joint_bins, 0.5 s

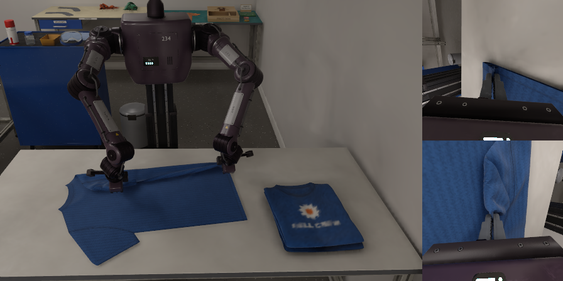R joints 77 14 -128 52 -77 36 36, 416 -201 833, -57 -1 -82, -82 0 57, 4. L joints 76 24 -131 66 -77 36 36, 327 253 830, -70 0 -71, 71 0 -70, 4. Torso joints 830. Base. Camera 1684 -48 1753, -85 15 -50, 17 99 1

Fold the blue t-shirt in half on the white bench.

128 128 128 128 128 128 128 43 128 128 128 128 128 128 128 43 128 128 128 128
